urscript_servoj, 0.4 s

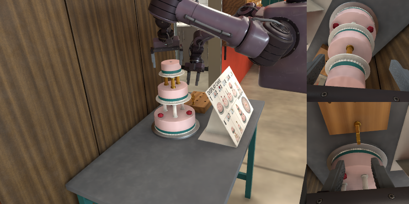R joints 97 31 -130 56 -49 47 28, 611 -243 179, -6 42 -91, -99 -15 0, 44. L joints 121 31 -107 96 -71 22 108, 539 83 398, 17 -20 -97, 77 64 0, 110. Torso joints 835. Base. Camera -124 955 696, 61 -68 -40, -77 -63 -10
servoj([1.6847, 0.5439, -2.2640, 0.9738, -0.8552, 0.8207, 0.4855]) # right
rq_move(154) # right
servoj([2.1167, 0.5476, -1.8729, 1.6711, -1.2418, 0.3888, 1.8783]) # left
rq_move(1) # left
set_torso([0.835])
set_base([0.000, 0.000, 0.0000])

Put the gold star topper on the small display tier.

servoj([1.5970, 0.4976, -2.2218, 0.9058, -0.9359, 0.6435, 0.4038]) # right
servoj([2.1204, 0.7877, -1.9359, 1.8651, -1.2113, 0.3553, 1.6740]) # left
set_base([0.000, 0.000, -0.0002])
